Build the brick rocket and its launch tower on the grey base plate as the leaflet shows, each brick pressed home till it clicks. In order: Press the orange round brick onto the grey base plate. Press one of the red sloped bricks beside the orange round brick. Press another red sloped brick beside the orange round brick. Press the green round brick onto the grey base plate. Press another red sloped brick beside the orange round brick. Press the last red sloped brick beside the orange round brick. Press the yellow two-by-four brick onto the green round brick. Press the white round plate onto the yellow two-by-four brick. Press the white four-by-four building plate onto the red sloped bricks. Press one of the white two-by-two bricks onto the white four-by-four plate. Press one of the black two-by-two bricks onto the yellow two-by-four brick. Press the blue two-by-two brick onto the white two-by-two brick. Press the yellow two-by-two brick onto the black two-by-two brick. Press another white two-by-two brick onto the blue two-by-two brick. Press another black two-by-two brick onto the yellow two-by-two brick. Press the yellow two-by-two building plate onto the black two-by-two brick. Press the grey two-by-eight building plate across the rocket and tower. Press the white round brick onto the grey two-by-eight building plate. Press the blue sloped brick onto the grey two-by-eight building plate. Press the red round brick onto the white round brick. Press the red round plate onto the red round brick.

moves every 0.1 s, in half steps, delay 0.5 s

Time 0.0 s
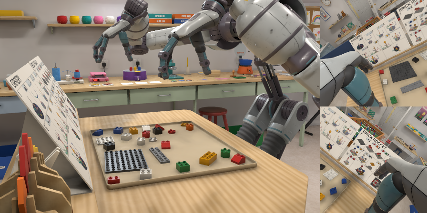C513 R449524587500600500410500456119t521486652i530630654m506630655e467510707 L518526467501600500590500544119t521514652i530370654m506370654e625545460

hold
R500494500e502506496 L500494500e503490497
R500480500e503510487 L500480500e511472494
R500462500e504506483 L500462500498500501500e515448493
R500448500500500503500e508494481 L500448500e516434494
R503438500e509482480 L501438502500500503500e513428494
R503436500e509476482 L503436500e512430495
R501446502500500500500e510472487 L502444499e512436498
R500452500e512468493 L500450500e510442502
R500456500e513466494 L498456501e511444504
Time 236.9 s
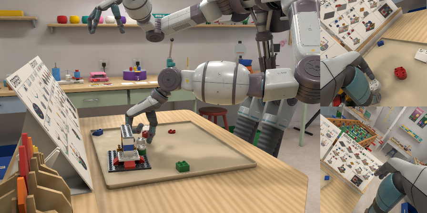C513 R437493619500600500410500456119t521486652i530630654m506630655e491492729 L482594517500600501600500491024t521473653i522411655m509445593e616535483

Lt500496500i501504500
Li500504500
hold
Lt501489497i502512497m500500497
Lt502480494i503520494m500501496
Lt502477493i503522493m500500496
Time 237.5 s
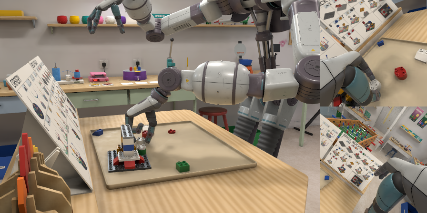C513 R437493619500600500410500456119t521486652i530630654m506630655e491492729 L482594517500600501600500491016t522467653i523417655m509445593e616535483

Lt502476493i504523492m500500496
Lm500500496
Lm500500496
Lm500500496
hold
L500498500m500500496
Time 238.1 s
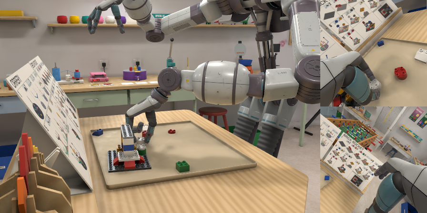C513 R437493619500600500410500456119t521486652i530630654m506630655e491492729 L482594517500600501600500491012t521464653i523419654m509445588e616535483

L500488500
L500474497
L500460490500498500500t504476493m500499498e497480484
L498448481500496500500
L495436465500492500500
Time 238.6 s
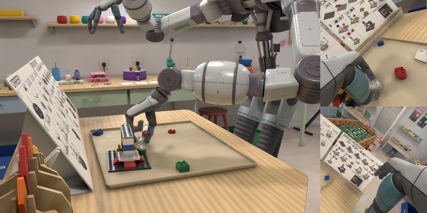C513 R437493619500600500410500456119t521486652i530630654m506630655e491492729 L482594517500600501600500491012t521465653i524419654m509445582e616535483

L493428454502490499500
L493418441502488499500
L490410431500486500500
L488428416500482500500
L488452404500480500500
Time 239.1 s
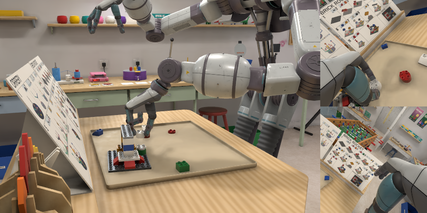C513 R437493619500600500410500456119t521486652i530630654m506630655e491492729 L481583513500600501600500494013t521465653i524419654m509444578e616531480

L487478402500480500500
L486490408500480500500
L488498416499482498500
L492502427497484500500e496486493
L493508441498488501500
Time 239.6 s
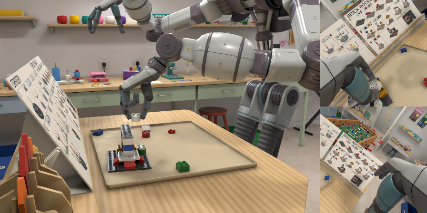C513 R437493619500600500410500456119t521486652i530630654m506630655e491492729 L479565495500600501600500508013t521465653i524419654m509444578e615523474

L493514454498490501500
L496518473
L497518487
L499512496t505476493i503522493
hold
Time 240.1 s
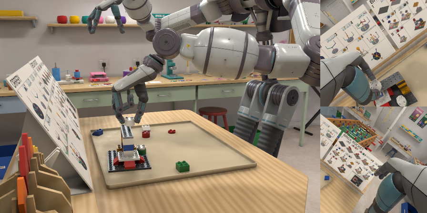C513 R437493619500600500410500456119t521486652i530630654m506630655e491491729 L476564474500600501598500522013t521465653i524419654m509444578e614519472

hold
hold
hold
L500502500500502500500
L502504499500506500500
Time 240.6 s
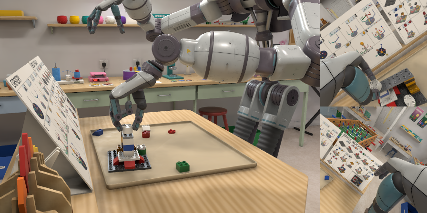C513 R437493619500600500410500456119t521486652i530630654m506630655e491491729 L476568470500600501597500524013t522465653i524419654m509444578e614520472

L502506499
L500506500
L500506500
L500504500
L500504500
hold
